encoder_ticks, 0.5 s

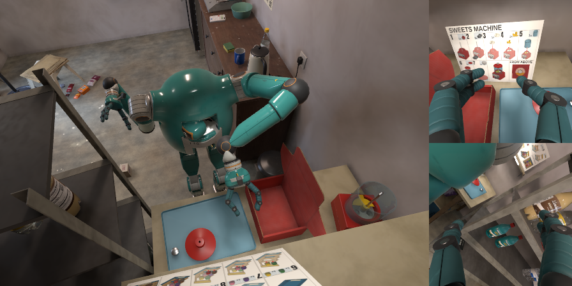R joints -13 5 144 138 147 -115 10, 1 -375 301, 97 5 -23, 22 -47 86, 126, tips 0 -75 146, 12 74 147, -12 74 147. L joints 129 49 -104 115 -123 72 8, 565 71 304, 81 7 -59, -2 -99 -14, 56, tips 0 37 146, 12 -35 146, -12 -36 146. Torso joints 470. Base. Camera 849 -73 1132, -58 11 -81, 26 97 -6
1900,2104,3687,3618,3719,742,2161,126,0,-75,146,12,74,147,-12,74,147,3512,2610,867,3353,648,2873,2139,56,0,37,146,12,-35,146,-12,-36,146,470,0,0,2048

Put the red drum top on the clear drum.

1900,2104,3685,3621,3716,739,2161,126,0,-75,146,12,74,147,-12,74,147,3426,2404,846,3270,555,2887,2233,56,0,37,146,12,-36,146,-12,-36,146,472,0,0,2048
